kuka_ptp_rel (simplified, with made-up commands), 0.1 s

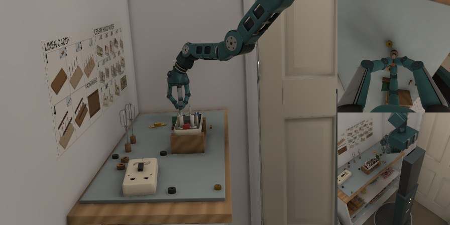R joints 44 40 48 19 -52 149, 513 -372 76, 0 0 -100, -94 34 0, 6, tips 0 -12 151, 8 5 151, -10 6 152. Torso joints 838. Base. Camera 309 1444 527, 13 -96 -25, -99 -12 -8

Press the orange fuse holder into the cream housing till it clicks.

PTP_REL {A1 -0.20, A2 -0.99, A3 3.14, A4 -0.58, A5 -1.83, A6 0.98}
GRIP(24.9)
